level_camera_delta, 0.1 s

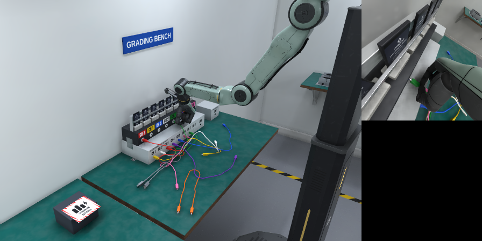R 6 761 1468, -29 94 -20, 59 34 73, 0, tips 22 47 130, 26 64 132, 8 55 75, -14 52 67. Base. Camera 860, 1 45 90, 100 -2 0

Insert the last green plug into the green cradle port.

R496498504500500500500t502516491i502484490m500500500r500500500 B500500500
